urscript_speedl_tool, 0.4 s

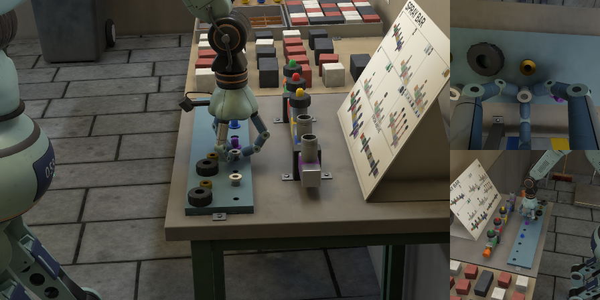R -6 624 1340, 0 100 0, 46 0 89, 27, tips 0 -21 132, 19 11 132, -18 11 132. Base. Camera 647, -2 41 91, 100 4 0

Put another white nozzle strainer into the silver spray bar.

speedl(in_tool([0.000, 0.000, 0.000, 0.00, 0.00, 0.00]), a=5)
rq_move(227)
set_thumb([0.000, 0.000, 0.000])
set_index([-0.007, -0.003, 0.000])
set_middle([0.007, -0.003, 0.000])
set_base([0.000, 0.000, 0.000])
